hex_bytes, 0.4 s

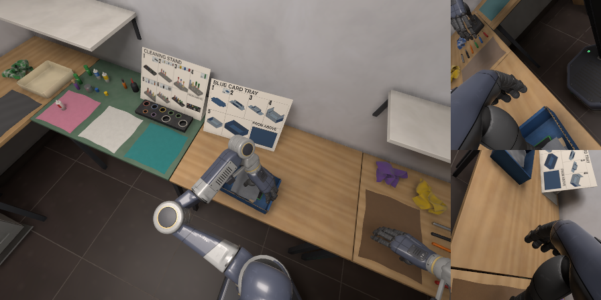R 624 796 75, 21 96 20, -70 0 71, 90, tips 15 -6 125, 21 100 126, 4 99 126, -13 100 122, -27 96 106. L 161 776 266, -1 100 0, -81 0 59, 90, tips 15 6 124, 21 -100 125, 4 -99 126, -13 -100 122, -27 -99 105. Base. Camera 1004, 4 86 50, 100 -5 0

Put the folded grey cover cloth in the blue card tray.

done
